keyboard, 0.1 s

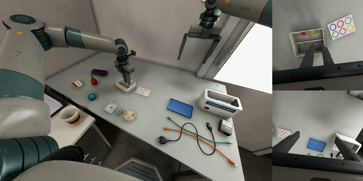R 328 259 515, 0 100 0, 95 0 -31, 128. L -65 443 523, 7 99 8, 76 0 -65, 25. Camera 1318, 0 71 70, 100 0 0

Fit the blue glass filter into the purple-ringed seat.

L> f7
